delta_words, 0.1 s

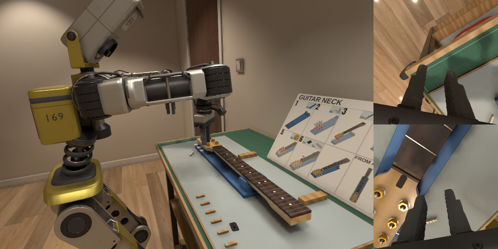R 58 300 846, 0 100 0, -47 0 -88, 25. L -109 238 1205, 0 100 1, 88 0 -48, 25. Base. Camera 402, -2 26 97, 100 8 0

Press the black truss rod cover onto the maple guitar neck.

R right 5 near 54 ccw 18 L right 0 B500500500
